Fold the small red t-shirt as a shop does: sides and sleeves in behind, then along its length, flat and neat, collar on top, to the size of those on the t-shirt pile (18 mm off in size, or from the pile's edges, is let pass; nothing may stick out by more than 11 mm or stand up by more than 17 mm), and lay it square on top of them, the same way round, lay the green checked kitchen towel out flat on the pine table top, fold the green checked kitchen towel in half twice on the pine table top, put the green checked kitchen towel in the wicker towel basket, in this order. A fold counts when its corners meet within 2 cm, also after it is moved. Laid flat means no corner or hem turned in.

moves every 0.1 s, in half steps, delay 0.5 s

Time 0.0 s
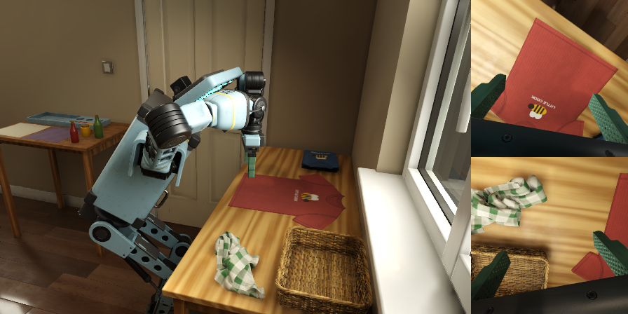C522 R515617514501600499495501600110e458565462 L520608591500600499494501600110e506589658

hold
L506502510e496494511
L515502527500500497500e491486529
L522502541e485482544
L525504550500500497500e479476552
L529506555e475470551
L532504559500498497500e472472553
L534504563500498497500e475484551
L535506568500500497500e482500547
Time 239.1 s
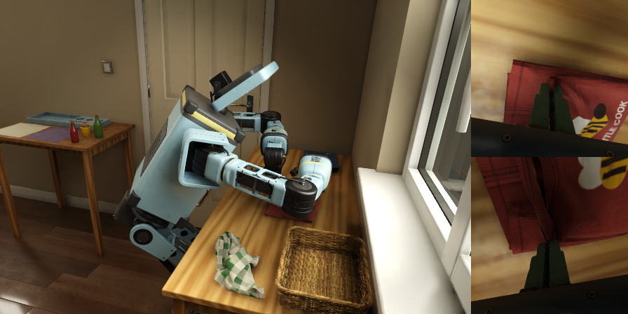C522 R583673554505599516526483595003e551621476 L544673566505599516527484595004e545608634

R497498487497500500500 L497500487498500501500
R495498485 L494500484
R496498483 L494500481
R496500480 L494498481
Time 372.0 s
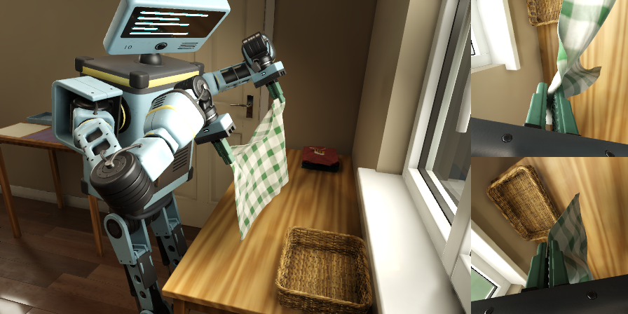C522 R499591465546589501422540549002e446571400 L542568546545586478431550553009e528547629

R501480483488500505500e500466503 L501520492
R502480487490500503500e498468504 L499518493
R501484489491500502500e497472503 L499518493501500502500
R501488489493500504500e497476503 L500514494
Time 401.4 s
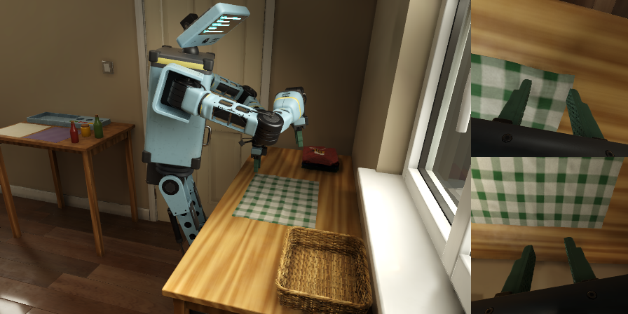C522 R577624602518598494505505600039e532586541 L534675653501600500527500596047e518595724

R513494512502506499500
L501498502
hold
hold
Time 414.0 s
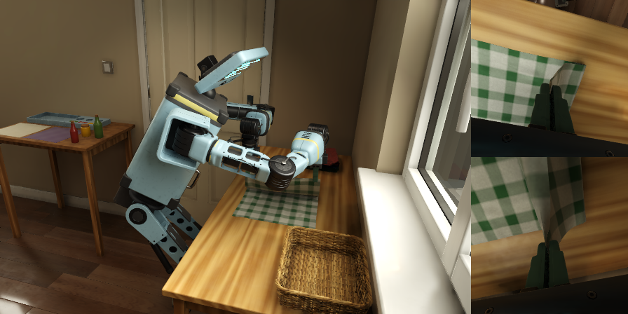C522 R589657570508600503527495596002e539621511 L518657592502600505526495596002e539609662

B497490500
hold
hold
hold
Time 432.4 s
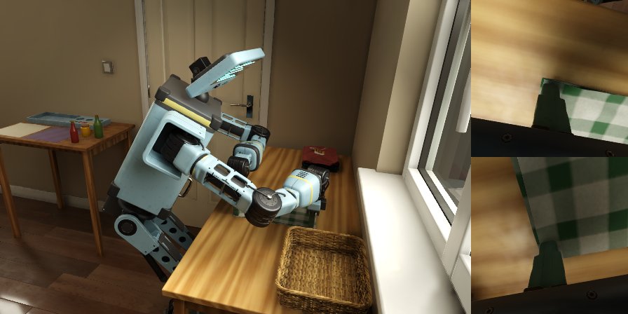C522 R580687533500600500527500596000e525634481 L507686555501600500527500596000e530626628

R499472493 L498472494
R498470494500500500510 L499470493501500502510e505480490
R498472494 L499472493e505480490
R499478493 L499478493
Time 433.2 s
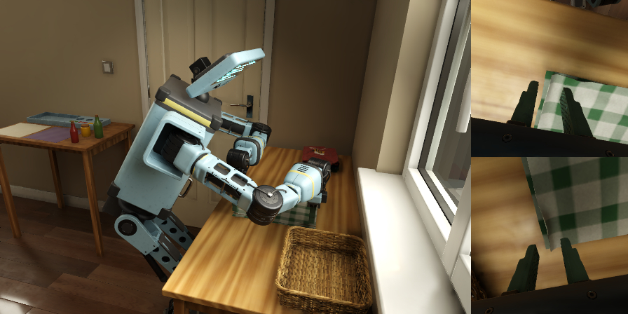C522 R579676531500600500527500596030e525631478 L507676553500600500527500596030e532621625

R500498503500490500500 L515496508500510500500
R500496503500480500500 L528490518500520500500
R501494504500476500500 L538486523500524500500
R501494504500474500500e504488499 L543484526500526500500
R500494506500474500500 L549482532500526500500
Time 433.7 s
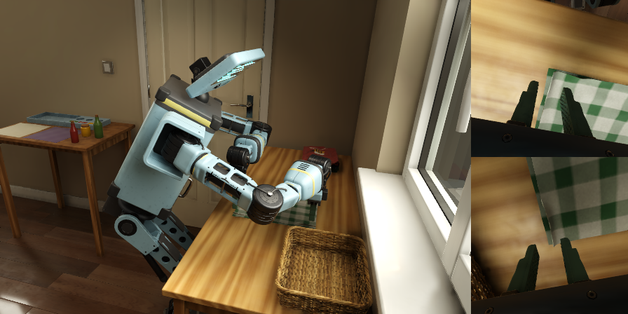C522 R579675531500600500527500596030e525630478 L507674553500600501527500596030e532620625

R500492506500472500503 L553482534500528500503
R500492506500472500500 L556482534500528500500
R500492506500472500500 L556480534500528500500
R501492507500470500500 L558480534500528500500
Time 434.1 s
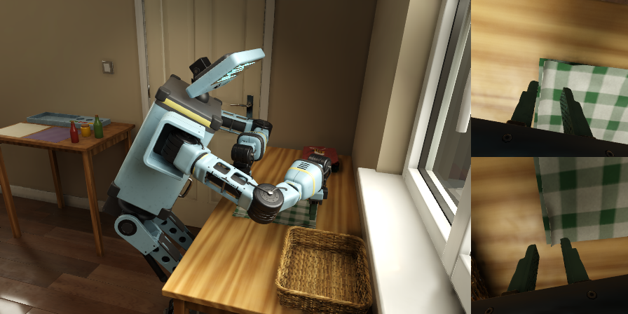C522 R579674532500600500512500599030e526629478 L513672557500600500541500591030e534617632

R501492507500470500500 L560482533500528500500e502476536
R501492504500472500500 L560486530500528500500e500478531
R501494504500472500500 L558488527500528500500
R500498506500474500500 L555490521500528500500
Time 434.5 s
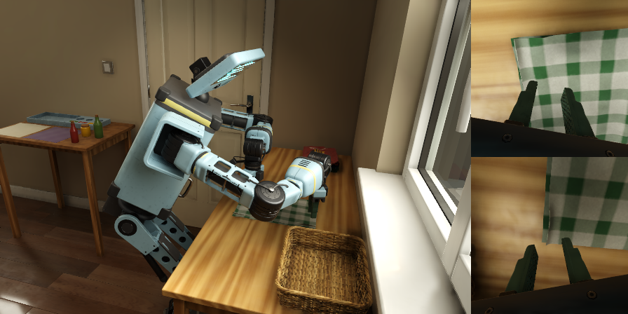C522 R579672533500600500488500599033e527627478 L526667565500600500562500579033e535613641

R501498507500474500500 L554494517500528500500
R501498507500474500500 L553498512500526500500
R502500506500474500500 L552502511500526500500
R502502506501474502500 L553506507500526500500
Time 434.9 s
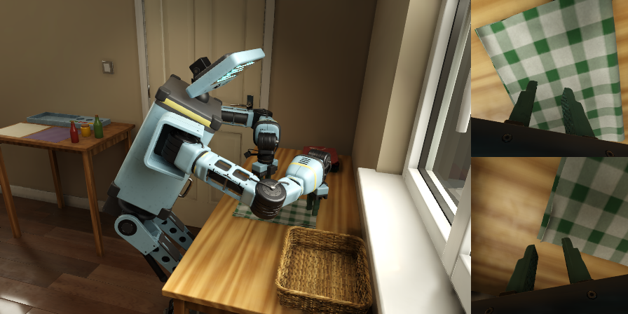C522 R579671534500600500466500594033e528626479 L540664572500600500577500564033e535609649

R501504507501474502503 L555508506500528500503
R501504507501472502500 L556510504500528500500
R502504506503472500500 L558512503500528500500e501496483
R502504506503472500500 L557514501498530501500
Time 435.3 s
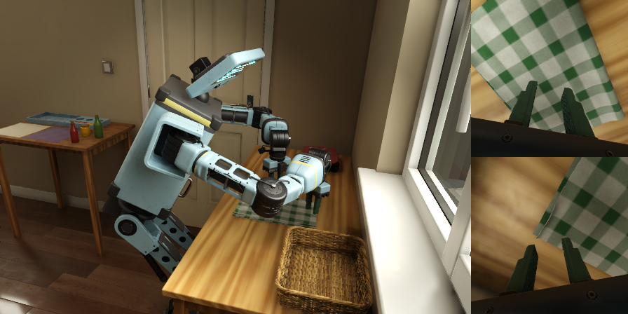C522 R580670536500600500448500585033e529625480 L551663575499600500589501546033e535608650

R501506507501472502500 L557514501498530501500
R501506507501472502500 L557516501498528501500
R502504506501472502500 L557514501500528500500
R501504507501472502500 L552514500500530500500
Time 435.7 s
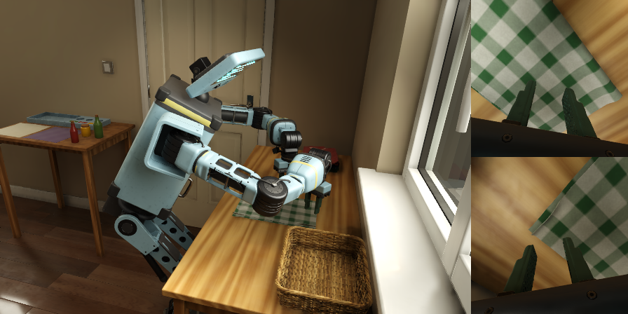C522 R580671538499600501431498572036e529625481 L564665576498600500596501526036e535608647

R501504507503472500500e505492503 L550514499498528501500
R502504506503472500500 L545514501498526501500
R501504504501474502500 L543512500500526500500
R500504506501476502500 L537508500500526500500
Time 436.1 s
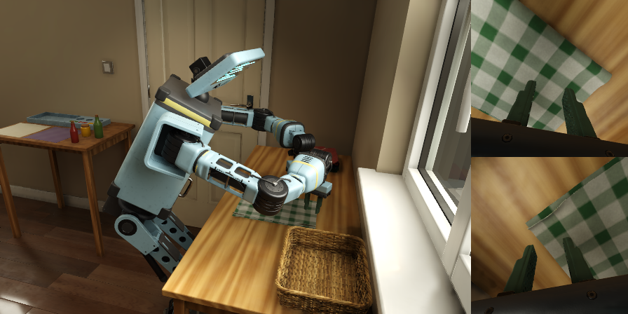C522 R580672539498600502417497556036e530624482 L576669577497600499600503504036e535609640

R500502503501478502500 L530506501500522500500
L517504501500512500500
R500500500500496500500 L506502500500504500500
hold
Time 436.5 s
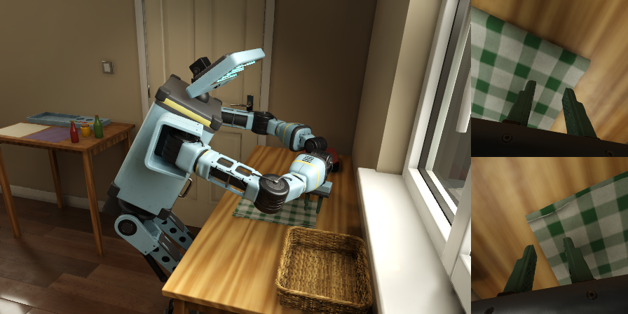C522 R581673540497600503408496539036e531623483 L586672577495600499599505486036e535610631

hold
R501500502
R502500506 L501500504 B500500498
R505500512500498500500 L503500513500498500500 B499500494
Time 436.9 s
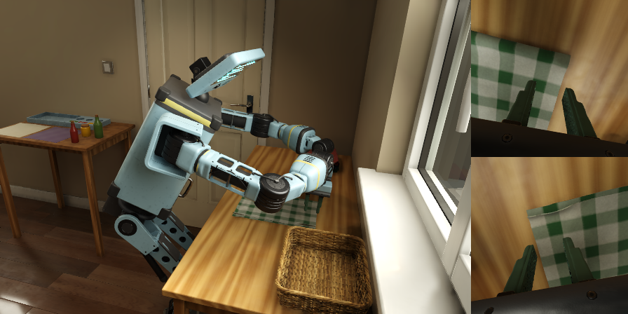C522 R581674541495600503404495527036e531623484 L591673577494600500596505473036e534610624

R508500519500496500500 L504500523500496500500 B498500490
R511500528500494500500 L504500529500494500500 B497500487
R513500534500494500500 L505500533500494500500 B497500484
R514500538500492500500 L504500539500492500500e507494539 B497500482
R515500539500492500500 L507500544500492500500 B497500480
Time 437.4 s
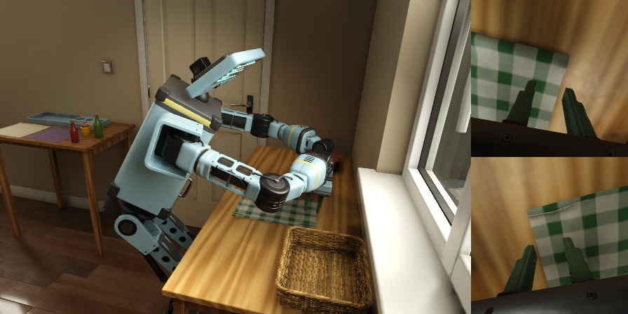C522 R581674541495600503404495527036e530623485 L591673577494600500596505473036e534611625

R517500541502492499500 L508500546500492500500 B496500479
R517500541502492499500 L508500543500492500500 B496500479
R515500539500492500500 L506500540500492500500 B496500481
R514500538500494500500 L506500537500492500500 B496500482
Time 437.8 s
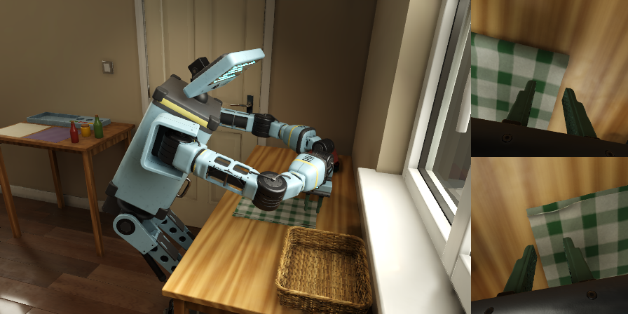C522 R581674541495600503404494527036e528623488 L591673577495600500596505473036e536610628

R513500534499494498500 L506500534500494500500 B497500484
R511498525499494498500 L505500527500496500500 B498500487
R507500518500496500500 L504500520500496500500 B498500490
R505500512 L502502511 B499500494
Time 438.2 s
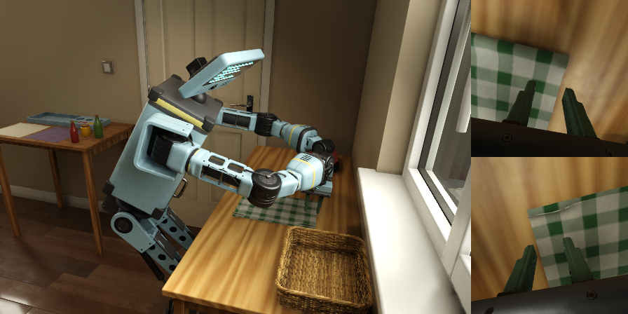C522 R581674541495600503404494527036e524622492 L591673577495600500596505473036e539610630

hold
L500500500
hold
hold
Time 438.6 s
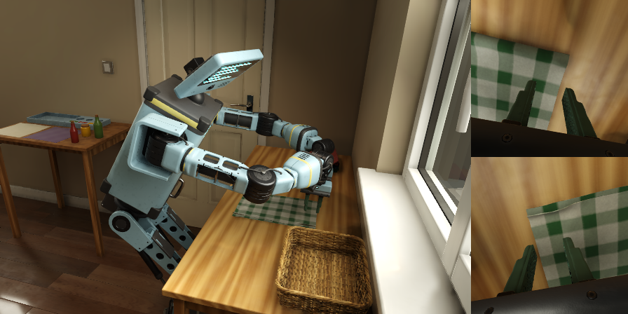C522 R581674540496600503404495527036e521621495 L591673577495600500596505473036e541611632

R500502500 L500502500
R503510497 L503510500
R505518493498500501500 L507518499501500502500
R508526491 L510526499
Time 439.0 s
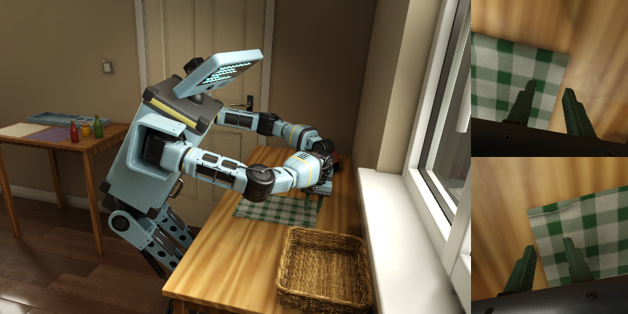C522 R581674541495600503404495527036e521621495 L591673577495600500596505473036e541611632

R508530491498500501500 L510528499503500500500
R506530492 L509528498
R506526495 L507524499
R503522497 L503522500
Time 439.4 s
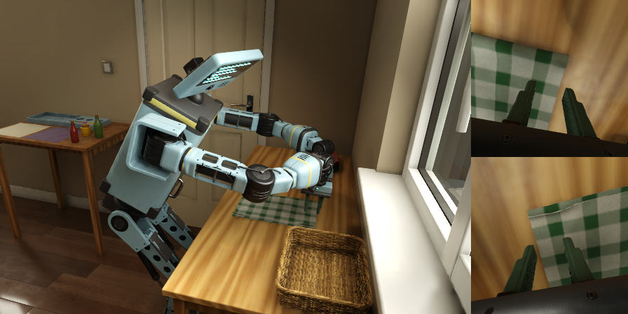C522 R581676540495600502404494527036e521621496 L592676577494600500596506473036e541612630

R502518499 L500520500
R502516499 L500516500
R500514500 L502514499
R500512503 L502512499
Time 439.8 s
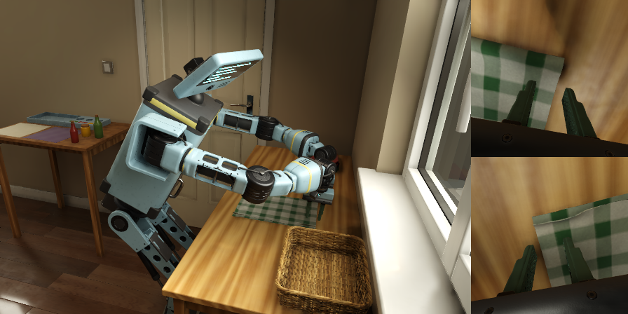C522 R583682538494600502404494527036e520624498 L593681576494600502596506473036e540615626

R501510502 L500510500
R500506500 L500506500
hold
L500500500
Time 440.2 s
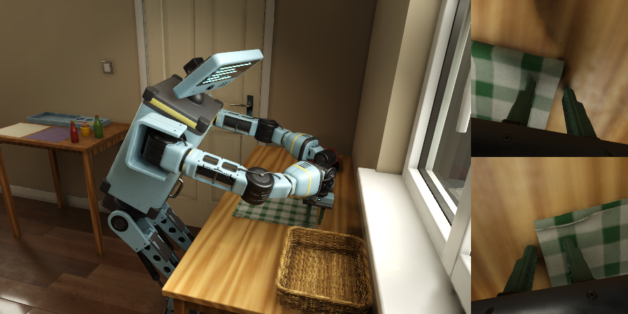C522 R583686538494600502404494527036e520625498 L594685576494600502596506473036e539617624

hold
hold
R500502500 L500502500
R500504500 L500504500
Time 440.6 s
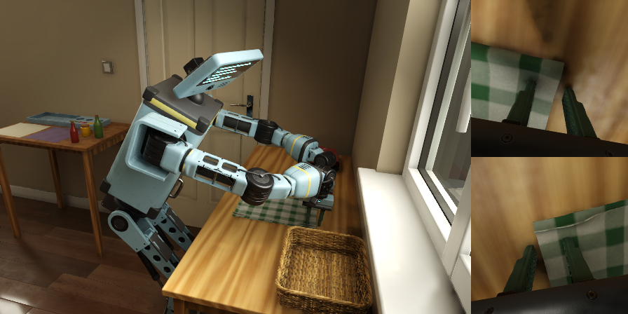C522 R583687538494600502404494527036e520626499 L594686576494600502596506473036e539617624

R500506500
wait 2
R497504500500500503494 L497504500501500502494
R496504501500500503488 L494504502501500502488
R493504501 L491504502500500503500
R490504503503498503490 L491504502501500504490
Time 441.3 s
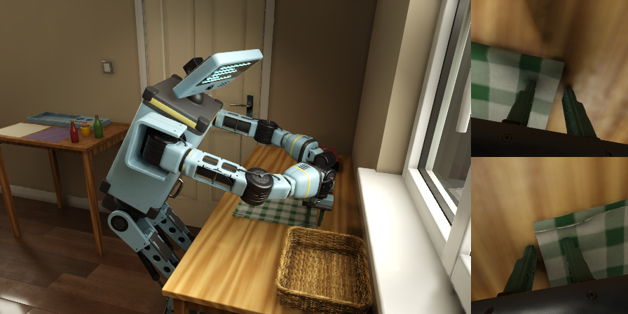C522 R583687538495600502404495527036e520626499 L594686576495600501596506473036e539617624

R490504503501500504490 L491504502501500504490
R493504501501500504496 L493504504501500504496
R494504502502500506500 L493504504502500506500
R494504502501500507496 L494504502502500506496
R491504502501500507500 L493504501502500506500
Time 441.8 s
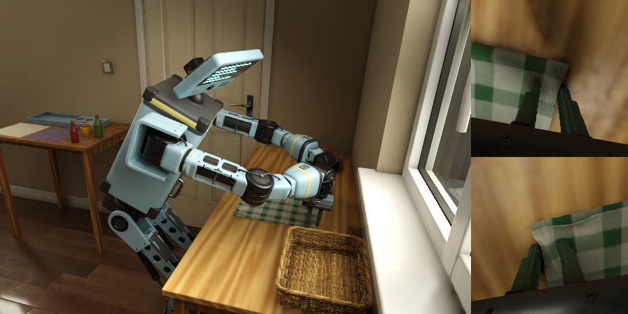C522 R582687538494600502404494527018e520626498 L593686577494600502596507473018e539618625

R493504501501500507500 L494504502501500507500
R496504501502500509500 L496504501502500509500
R496504501503500510500 L497504503503500510500
hold
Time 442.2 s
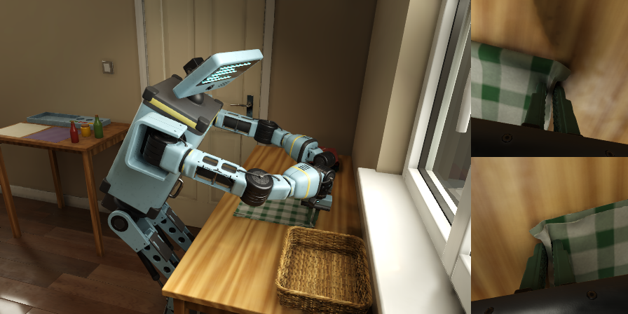C522 R581687539490599503404489527007e520626499 L591686577490599503596511473007e539618624

hold
hold
R496498501 L494498502
R493492501500500500500 L493492504500500500500
